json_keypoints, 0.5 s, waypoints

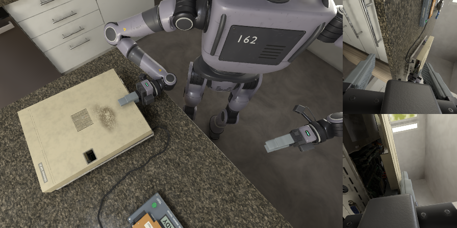R 317 -457 1008, 61 -79 6, -3 5 100, 8. L 433 86 1010, 30 -83 -47, 17 -44 88, 94. Camera 620 -257 1598, -42 -2 -91, -9 100 3
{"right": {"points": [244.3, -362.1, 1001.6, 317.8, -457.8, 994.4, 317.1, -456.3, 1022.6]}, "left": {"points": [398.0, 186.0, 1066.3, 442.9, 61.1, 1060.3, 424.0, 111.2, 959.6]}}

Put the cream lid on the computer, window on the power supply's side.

{"right": {"points": [245.3, -359.8, 993.3, 317.6, -456.0, 990.9, 316.7, -455.1, 1011.1]}, "left": {"points": [398.0, 186.3, 1066.3, 442.8, 61.3, 1060.3, 424.0, 111.4, 959.6]}}
